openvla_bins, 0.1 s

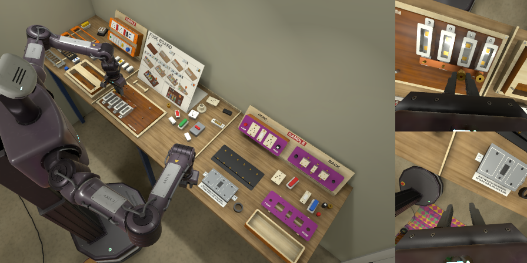R -52 233 1197, -1 53 85, 98 16 -10, 37. L -443 -226 1554, 0 53 85, -85 -44 28, 19. Base. Camera 1270, 0 -53 -85

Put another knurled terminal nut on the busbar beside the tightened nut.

128 128 128 128 128 128 87 129 128 128 128 128 128 0 128 128 128
